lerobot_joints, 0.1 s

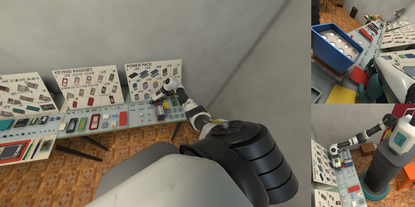R joints 26 27 50 -119 82 82, 480 -280 809, 0 0 -100, 27 96 0, 23, tips 16 20 107, 17 72 108, 6 44 67, -10 41 60, -21 40 54. Torso joints 414. Base. Head -29 54. Camera 59 -40 1506, 50 -28 -82, -48 -88 0
{"j1.pos": 26.1, "j2.pos": 26.5, "j3.pos": 49.9, "j4.pos": -118.7, "j5.pos": 81.9, "j6.pos": 82.5, "grip.pos": 24, "thumb_x.pos": 16.1, "thumb_y.pos": 20.4, "thumb_z.pos": 106.8, "index_x.pos": 16.6, "index_y.pos": 72.3, "index_z.pos": 107.6, "middle_x.pos": 6.0, "middle_y.pos": 44.0, "middle_z.pos": 66.7, "ring_x.pos": -9.8, "ring_y.pos": 41.1, "ring_z.pos": 59.6, "little_x.pos": -21.3, "little_y.pos": 40.3, "little_z.pos": 54.1, "t1.pos": 414.2, "forward.pos": 0.0, "left.pos": 0.0, "turn_left.pos": 0.0, "pan.pos": -28.7, "tilt.pos": 54.4}

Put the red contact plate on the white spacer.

{"j1.pos": 26.1, "j2.pos": 26.6, "j3.pos": 50.8, "j4.pos": -118.7, "j5.pos": 82.3, "j6.pos": 83.1, "grip.pos": 8, "thumb_x.pos": 16.3, "thumb_y.pos": 22.6, "thumb_z.pos": 106.2, "index_x.pos": 16.6, "index_y.pos": 69.7, "index_z.pos": 106.9, "middle_x.pos": 6.0, "middle_y.pos": 43.9, "middle_z.pos": 66.6, "ring_x.pos": -10.4, "ring_y.pos": 41.6, "ring_z.pos": 59.1, "little_x.pos": -20.9, "little_y.pos": 40.2, "little_z.pos": 54.2, "t1.pos": 414.2, "forward.pos": 0.1, "left.pos": 0.0, "turn_left.pos": 0.0, "pan.pos": -28.5, "tilt.pos": 54.5}
